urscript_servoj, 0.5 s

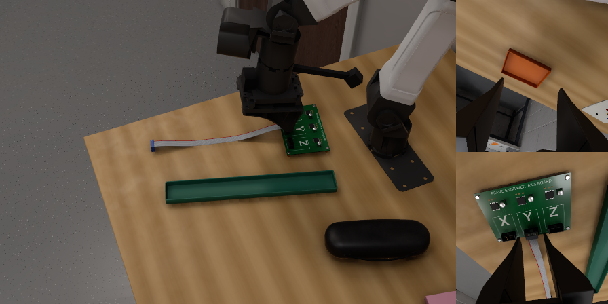R joints -29 -15 136 52 89 -15, 211 -391 836, 11 -3 -99, 24 97 -1, 31. L joints -4 -7 111 55 87 14, 347 301 922, 35 -3 -94, -28 95 -13, 75. Camera 557 235 1610, -22 -60 -77, -93 37 -2
servoj([-0.5027, -0.2662, 2.3811, 0.9146, 1.5472, -0.2582]) # right
rq_move(150) # right
servoj([-0.0723, -0.1180, 1.9363, 0.9660, 1.5180, 0.2497]) # left
rq_move(0) # left

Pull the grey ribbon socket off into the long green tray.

servoj([-0.5025, -0.2600, 2.3901, 0.9023, 1.5522, -0.2546]) # right
rq_move(195) # right
